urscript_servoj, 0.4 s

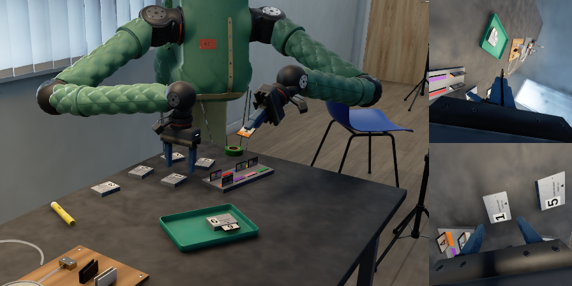R joints 57 50 -58 105 -109 100 -85, 764 -302 44, 0 0 -100, -75 -67 0, 70. L joints 68 24 -67 94 67 -45 94, 898 -143 193, 43 -75 -50, 25 -44 86, 2. Torso joints 614. Camera 2129 -633 615, -90 29 -33, 29 96 3
servoj([0.9984, 0.8749, -1.0051, 1.8306, -1.9001, 1.7511, -1.4778]) # right
rq_move(93) # right
servoj([1.1945, 0.4231, -1.1617, 1.6415, 1.1657, -0.7807, 1.6433]) # left
rq_move(250) # left
set_torso([0.614])

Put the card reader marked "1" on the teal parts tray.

servoj([0.9772, 0.8742, -1.0158, 1.8197, -1.9184, 1.7238, -1.4777]) # right
rq_move(254) # left
